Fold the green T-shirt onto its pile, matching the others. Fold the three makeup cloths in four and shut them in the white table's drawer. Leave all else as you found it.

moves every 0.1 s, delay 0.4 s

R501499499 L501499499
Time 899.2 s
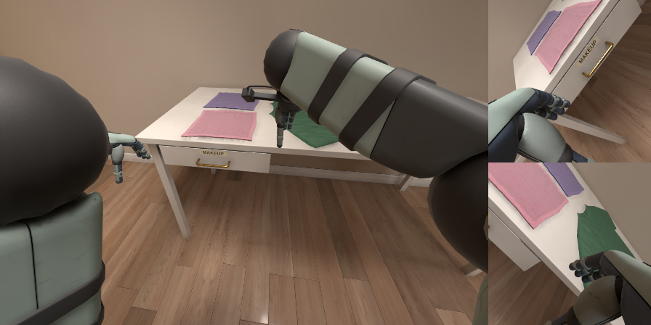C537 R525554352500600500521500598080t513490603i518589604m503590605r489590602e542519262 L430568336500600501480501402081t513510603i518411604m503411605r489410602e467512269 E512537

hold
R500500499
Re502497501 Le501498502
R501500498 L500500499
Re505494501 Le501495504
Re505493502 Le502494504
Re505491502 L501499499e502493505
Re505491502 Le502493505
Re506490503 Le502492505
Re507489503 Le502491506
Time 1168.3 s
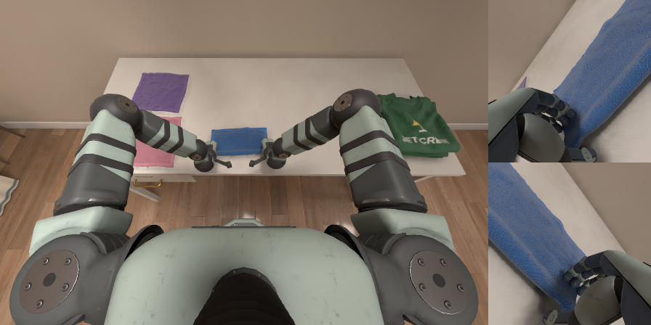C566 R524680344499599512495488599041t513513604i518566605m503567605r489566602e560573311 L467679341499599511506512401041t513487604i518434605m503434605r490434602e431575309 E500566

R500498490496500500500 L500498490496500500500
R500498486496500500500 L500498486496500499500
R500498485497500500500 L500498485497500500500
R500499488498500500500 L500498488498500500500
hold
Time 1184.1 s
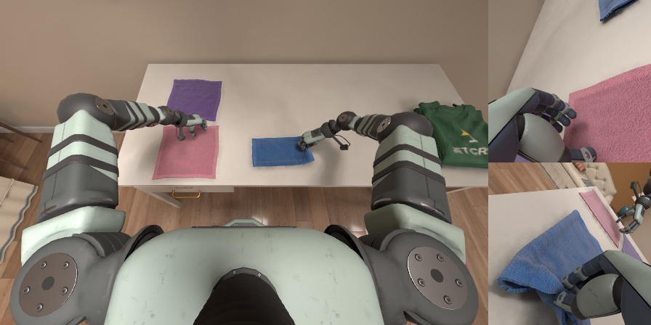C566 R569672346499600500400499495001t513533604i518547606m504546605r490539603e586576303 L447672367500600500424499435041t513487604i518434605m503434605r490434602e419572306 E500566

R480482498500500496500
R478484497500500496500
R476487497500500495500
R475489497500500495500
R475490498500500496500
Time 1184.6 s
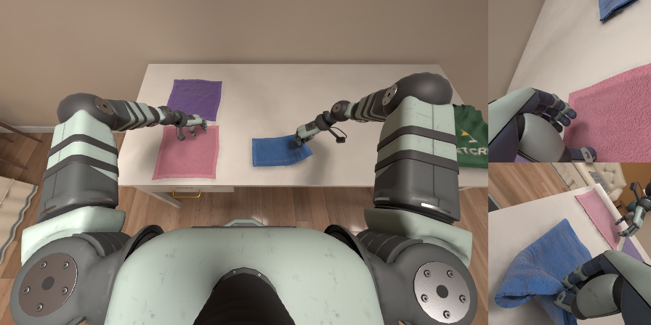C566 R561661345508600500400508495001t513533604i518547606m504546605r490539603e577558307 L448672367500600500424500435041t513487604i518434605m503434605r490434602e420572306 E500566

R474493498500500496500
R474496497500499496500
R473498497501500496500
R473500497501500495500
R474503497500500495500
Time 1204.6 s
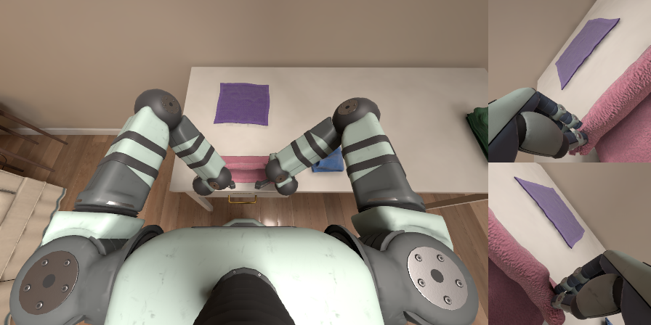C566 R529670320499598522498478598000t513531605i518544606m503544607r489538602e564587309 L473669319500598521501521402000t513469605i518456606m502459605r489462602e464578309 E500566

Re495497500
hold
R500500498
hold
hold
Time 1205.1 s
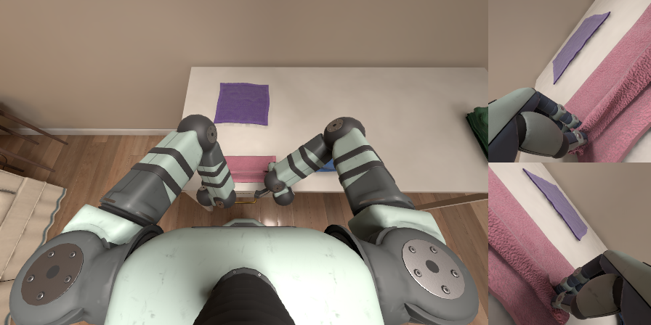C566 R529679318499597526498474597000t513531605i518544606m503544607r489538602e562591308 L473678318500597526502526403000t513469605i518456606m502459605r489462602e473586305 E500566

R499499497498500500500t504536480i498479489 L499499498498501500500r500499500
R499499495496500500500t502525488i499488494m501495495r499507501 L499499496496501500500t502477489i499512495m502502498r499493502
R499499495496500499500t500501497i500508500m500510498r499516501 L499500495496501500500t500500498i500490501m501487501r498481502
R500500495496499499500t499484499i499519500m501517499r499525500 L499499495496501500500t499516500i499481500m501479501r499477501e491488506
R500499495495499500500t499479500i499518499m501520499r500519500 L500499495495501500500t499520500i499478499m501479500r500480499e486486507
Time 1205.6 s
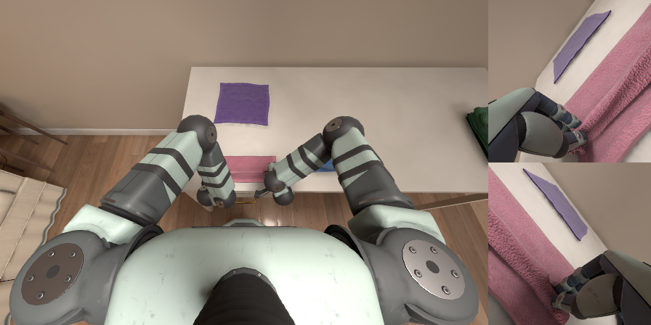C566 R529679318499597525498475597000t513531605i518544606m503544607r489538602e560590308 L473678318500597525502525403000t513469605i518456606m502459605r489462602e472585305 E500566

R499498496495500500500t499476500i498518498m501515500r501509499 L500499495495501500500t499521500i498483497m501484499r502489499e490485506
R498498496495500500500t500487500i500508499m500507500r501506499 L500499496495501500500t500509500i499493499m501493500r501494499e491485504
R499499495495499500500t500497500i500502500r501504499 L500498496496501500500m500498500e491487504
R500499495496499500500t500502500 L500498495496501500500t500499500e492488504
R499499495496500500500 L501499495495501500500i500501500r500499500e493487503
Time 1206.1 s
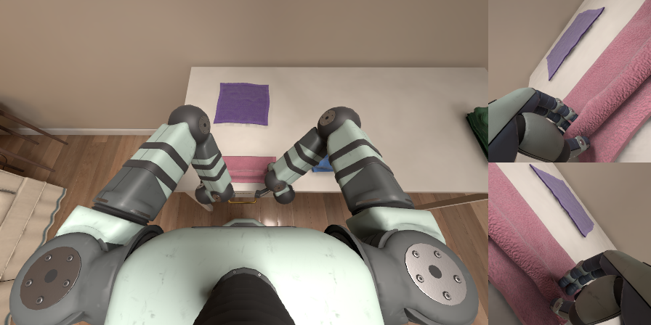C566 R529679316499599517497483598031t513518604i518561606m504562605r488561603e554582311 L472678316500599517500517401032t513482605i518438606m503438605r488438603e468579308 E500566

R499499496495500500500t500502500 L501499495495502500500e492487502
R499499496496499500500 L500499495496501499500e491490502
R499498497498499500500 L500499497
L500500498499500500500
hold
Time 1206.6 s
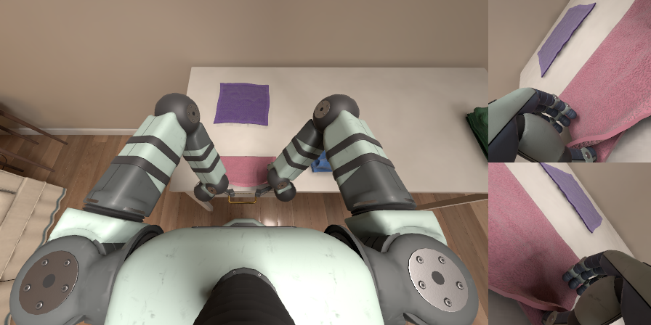C566 R529679314499600508497492600041t513512604i518566605m503566605r490566602e550575312 L472678314500600508498508400041t513487604i517434605m503434605r489434602e463572310 E500566

hold
R500499493498500499500 L500498493499501500500
R500498487497499499500 L500497487497501500500
R500493483495498500500 L500492483495502500500
R500486483493498500500 L499486483493503500500
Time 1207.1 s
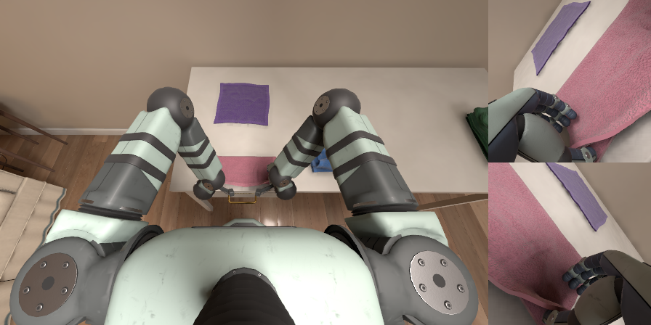C566 R529679313499600506496494600040t513513604i518566605m503566605r490566602e549574312 L472678313500600505497505400040t513487604i517434605m503434605r489434602e462571310 E500566

R500480492495499500500 L499480492495502500500
R499476502498500500500 L498477502
R498477511 L499477510
R498479515 L499479515
R498483514501501500500 L499484514
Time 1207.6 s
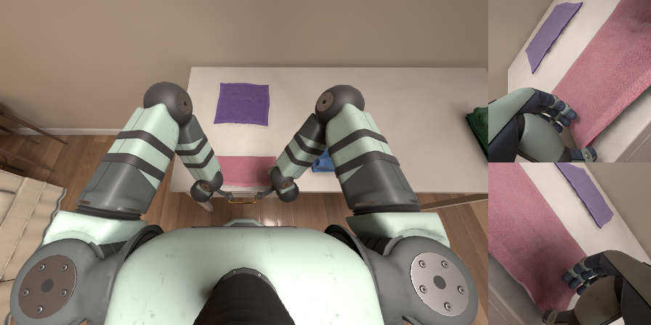C566 R529675307500600497493503600040t513513604i518566605m503566605r490566602e550568312 L472674307500600497494497400040t513487604i517434605m503434605r489434602e461564310 E500566

R498488510 L499489510
R499494505 L500493505
hold
hold
L500500499
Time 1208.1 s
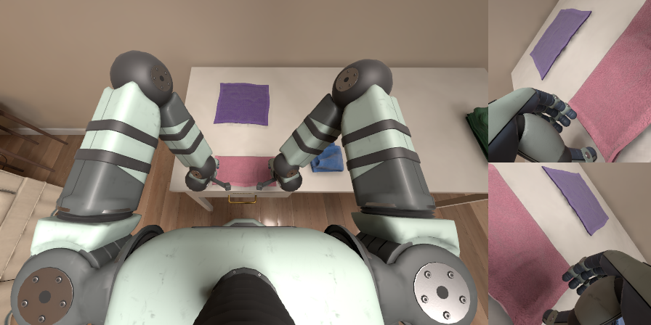C566 R529664313500600497494503600040t513513604i518566605m503566605r490566602e553556311 L471663313500600496494496400040t513487604i517434605m503434605r489434602e456550309 E500566

hold
hold
hold
R499499508 L499499508501500500500
R498498519501501500500 L499498520
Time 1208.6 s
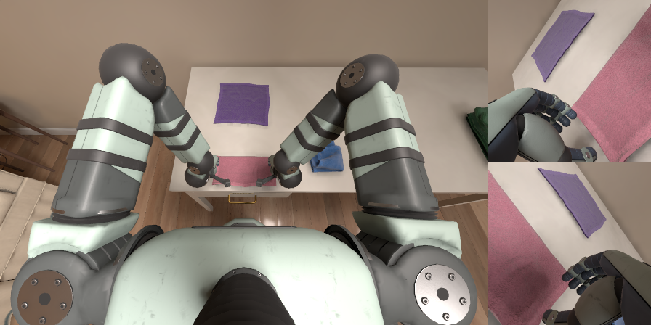C566 R529664314500600497494503600040t513513604i518566605m503566605r490566602e553555311 L471662314500600496494496400040t513487604i517434605m503434605r489434602e455550309 E500566

R497497531502502500500 L498498532502500500500
R495497539503503500500 L498498541503499500500
R495497542503504500500 L498498544503499500500
R496497543503504500500 L498498545503500500500
R496498542503503500500 L498499544503500500500
R496499542503503500500 L498499545503499500500
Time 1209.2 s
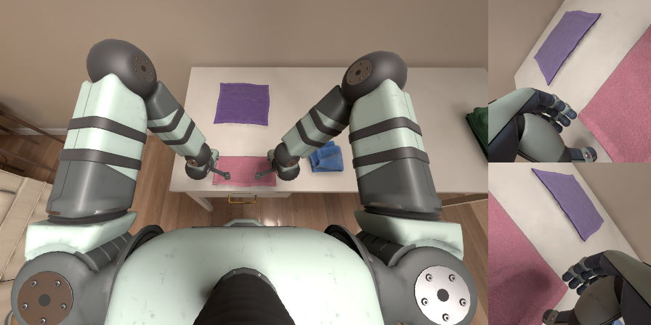C566 R528663324500600499496501600040t513513604i518566605m503566605r490566602e556553310 L471662325500600498494498400040t513487604i517434605m503434605r489434602e450547309 E500566

R496500542503503500500 L499500545
R497501542502502500500 L499501544502500499500
R496504543 L498505544
R496507542 L498508544501499500500
R497510540 L500511542
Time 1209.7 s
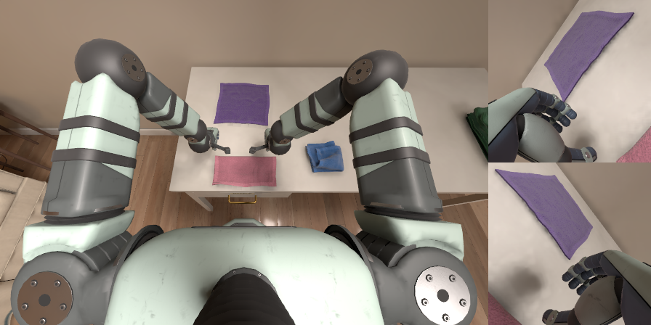C566 R525662348500600504503496600040t513513604i518566605m503566605r490566602e554554311 L470661350500600503495503400040t513487604i517434605m503434605r489434602e448549309 E500566

R498514540 L500514542
R498517538 L500517540
R498519535 L499519537
R500518527501501500500 L499519529
R501515517 L499516518
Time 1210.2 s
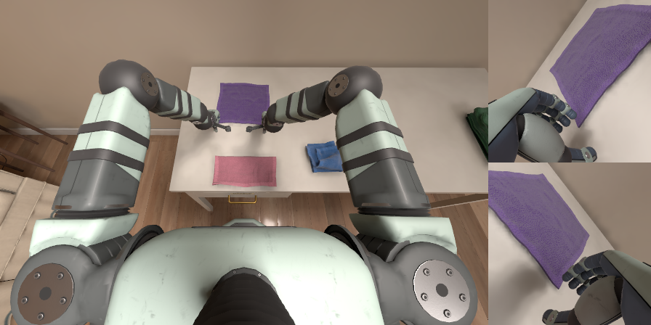C566 R523667372500600504504496600040t513513604i518566605m503566605r490566602e549566311 L469666375500600504495504400040t513487604i517434605m503434605r489434602e450564311 E500566

R500508507 L500508508
hold
hold
hold
R501499499
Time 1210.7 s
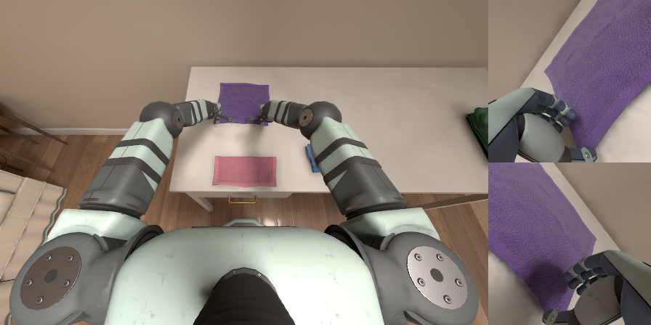C566 R523677387500600504505496600040t513513604i518566605m503566605r490566602e542584308 L469676390500600504495504400040t513487604i517434605m503434605r489434602e454585308 E500566

R501499499
L499498498
L499497497
hold
hold
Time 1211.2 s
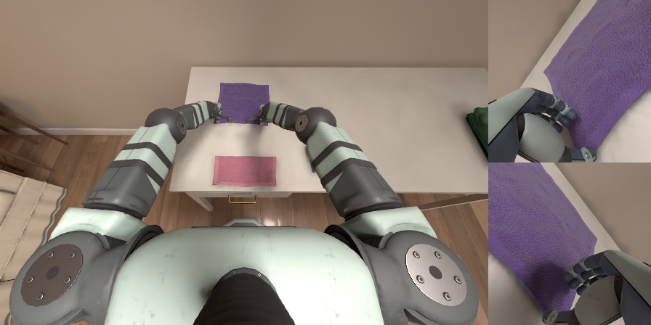C566 R523677387500600505505495600040t513513604i518566605m503566605r490566602e542585309 L469676391500600505495505400040t513487604i517434605m503434605r489434602e454586309 E500566

hold
R501500498 L500501498
R501503498 L501503498
R502505498 L501505498
R502507499 L501506497
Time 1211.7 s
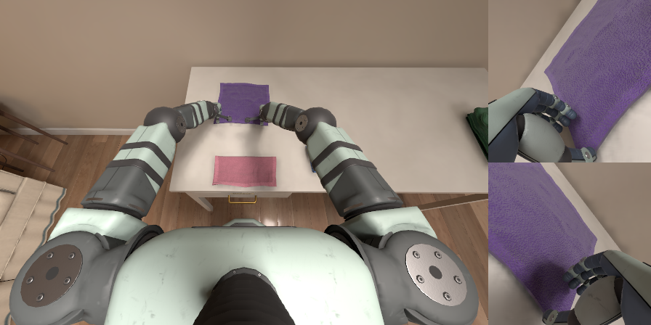C566 R523677387500600505505495600040t513513604i518566605m503566605r490566602e542585309 L469676391500600505495505400040t513487604i517434605m503434605r489434602e454585309 E500566

R502507499 L501507498
R502507498 L502507498
R501505498 L502505498
R501504497 L501503497
hold
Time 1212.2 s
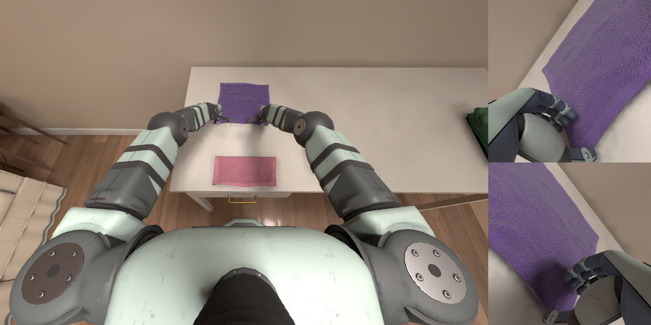C566 R523680388500600505505495600040t513513604i518566605m503566605r490566602e541590307 L470679391500600505495505400040t513487604i517434605m503434605r489434602e455590307 E500566

R501502497
Lm500500501
Li501500501
Rt500502500i500498500m500499500r500498500 L500502497t500499501i501501501m500501501r500502500
R501502498t500505500i500495500m500495500r500495500 Lt500495500i500505500m500504500r500505500
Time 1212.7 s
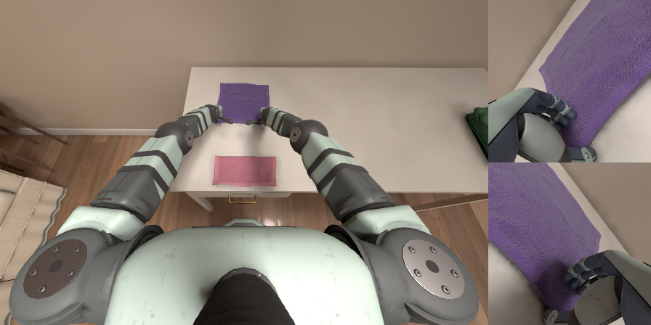C566 R524682389500600506505494600040t513513604i518565605m503566605r490566602e540593307 L470681392500600506495506400040t513487604i517434605m503434605r489434602e456595306 E500566

R501502499 L500502498i500506500m500505500r500505500
R501502499i500495500m500495500r500495500 L500503499i500506500m500505500r500505500
R501502499t500504500i500495500m500495500r500495500 L499503498t500495500i500506500m500505500r500505500
R501502498i500495500r500495500 L497503498i500506500m500505500r500505500e500514493
R501502498t500504500i500495500m500496500r500495500 L498503497t500496500i500506500m500505500r500505500e500515493
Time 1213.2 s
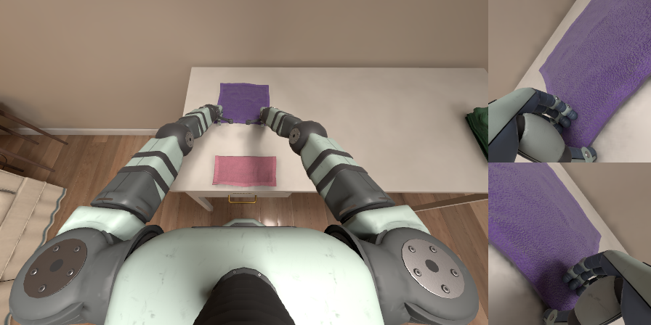C566 R524682389500600506505494600034t513515604i518562605m503562605r490562602e540594306 L470681393500600506495506400035t513485605i517438606m503437605r489438602e456596306 E500566

R501502499t500504500i500494500m500496500r500495500 L500502496t500496500i500506500m500505500r500506500e499511494
R501502498t500504500i500494500m500496500r500495500 L500502496t500495500i500507500m500505500r500506500e497506496
R502503497t500504500i500495500m500496501r500495500e496516491 L499502495t500495500i500507499m500505500r500506500e498502499
R501503497t499504500i500494500m500496501r500495500e495519489 Lt500495500i500507499m500505500r500506500e499501500
Rt499504500i500494500m500496501r500495500e497513492 Lt500495500i500507499m500505500r500506500
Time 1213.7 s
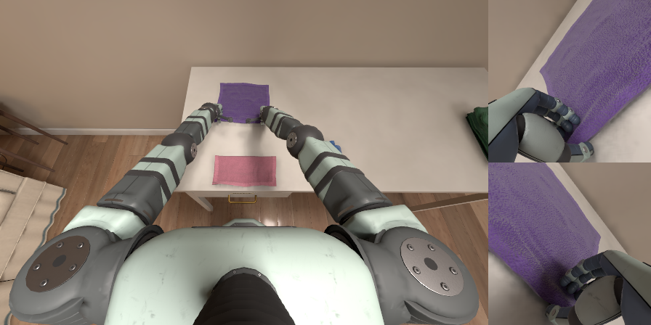C566 R524682391500600506505494600023t513520604i518556605m504556605r490555602e538598304 L470680394500600506495506400023t513480604i517445606m503445605r489445602e457602303 E500566

Rt500504500i500494500m500496500r500495500 Lt499495500m500505500r500506500e499501499
Rt500505500i500493499m500495500r500495500 Lt499495500i500506500m500504500r500506500
Rt500505500i500493499m500495500r500495500 Lt499493500m500505500r500506500
Rt500505500i500493499m500495500r500495500 Lt500497499i500501499m500505500r500506499
Rt500506500i500498499m500495500r500495500 Lm500506500
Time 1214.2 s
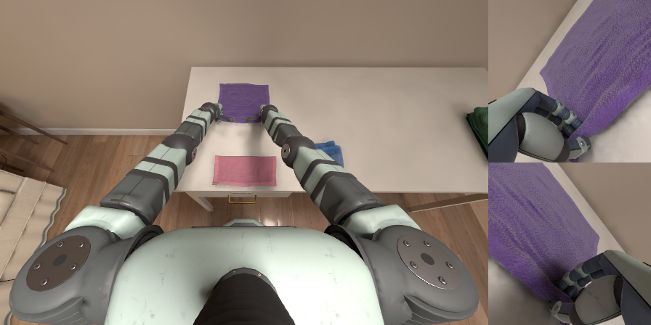C566 R524681392500600506505494600012t513525604i518549606m504550605r490547602e536603301 L470680394501600506495506400010t513475605i518452606m503452605r489454603e456602303 E500566

Rt500507500m500495500r500495500 Lt501487496i500508497m500503498
Rt500504499i500498499m500498500 Lt502474491i499515495m501506496
Rt501516495i499488497m500496498 Lt504463483i498521491m501509494
R501504494t503529487i498481493m500492496 Lt504464482i498521490m501510495
Rt505536481i497476489m501489494 Le499501499
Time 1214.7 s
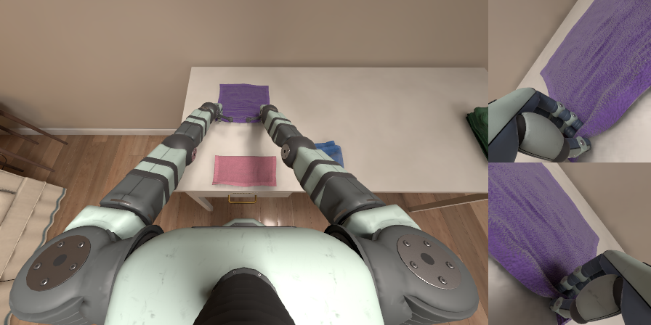C566 R524681392500600506505494600005t513527606i518547606m504545606r489540603e536603301 L470680394500600506495506400007t513474605i518454606m503454606r489462602e456602303 E500566

Ri497478489
Li498522489
hold
hold
R505502493499501500500e509483510 L499499494
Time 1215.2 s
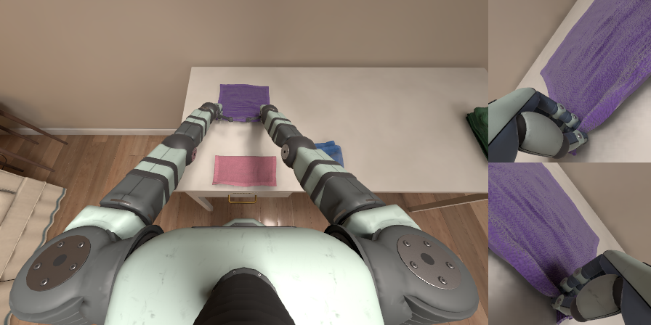C566 R524681392500600506505494600002t513530605i518544606m507545606r489539603e536603302 L470680394501600506495506400001t514468604i518455606m504454605r489462602e456602303 E500566

R501496491499500500500 L500495491m500511494
R498492490 L500492490
R499485487 L501484486
R501478481 L501478479t503468482m501510495e514455508
R501476476500499501500 L500477473e512456504
R501479472 L500479470499499501500e504459502
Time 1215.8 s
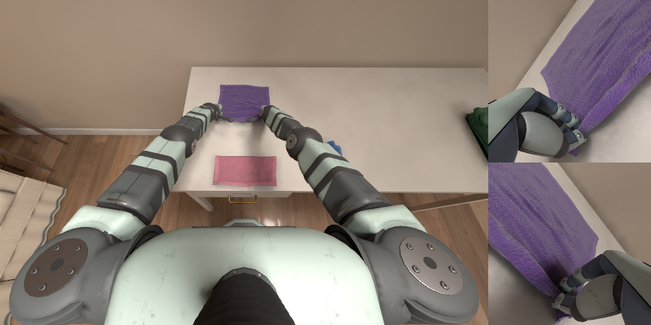C566 R524681390500600505505495600001t514530605i518544606m508545606r490538603e541592307 L470680392500600505495505400001t514468604i518455606m503454605r489462602e459590307 E500566

R501482471499499500500 L501482469i498523489m502510495e495464501
R501483471498499500500 L501484469498499500500e494467499
R501485471 L501485469e494473499
R501487470499499500500 L502486468t503467482e496475497
R502488469498499500500 L501487467499499500500
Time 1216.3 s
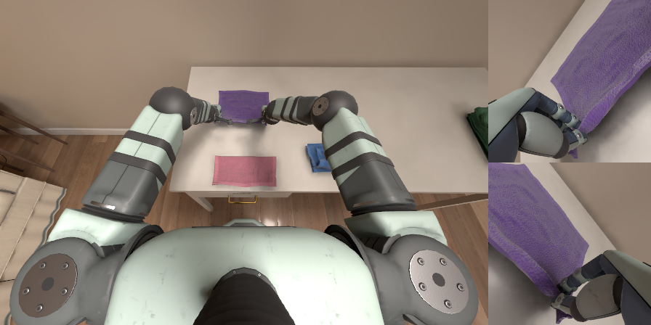C566 R524670379500600506504494600001t514530605i518544606m508545606r490538603e551569312 L471669380500600505496505400000t514468604i518455606m502455605r489462602e462564310 E500566

R501489469498499500500 L501489467498499500500
R501491469498499500500 L501491467498499500500e492485498
R500492468 L501492467498499500500e490485498
R500493468498499499500 L501493467498499500500
R501494467e506493498 L501494467
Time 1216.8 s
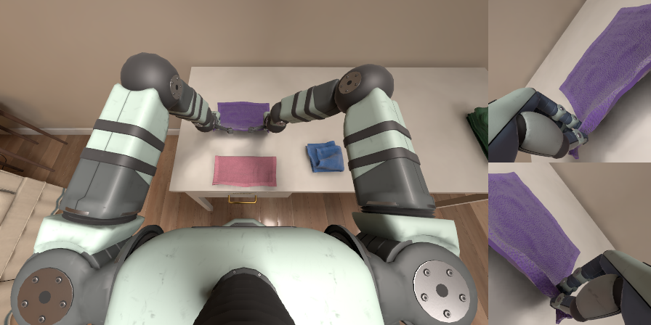C566 R525663363499600503503497600001t514530605i518544606m508545606r490538603e557557311 L471661363500600503497503400000t514468604i518455606m502455605r489462602e462549307 E500566

R502495466499499500500 L501494465
R502495467 L501495466499499500500
R501497471500499500500 L501496471e501496498
R500499477 L501498477500499500500e494500501
R500499486 L499499486e491503503
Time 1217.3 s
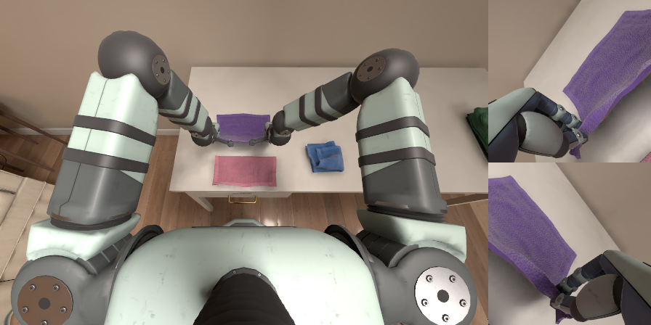C566 R526659345500600500501500600001t514530605i518544606m508545606r490538603e560551310 L472658345500600501499501400000t514467604i518455606m502455605r489462602e461542305 E500566

L499500494m502510495
hold
hold
Li497524488
Lm502510494
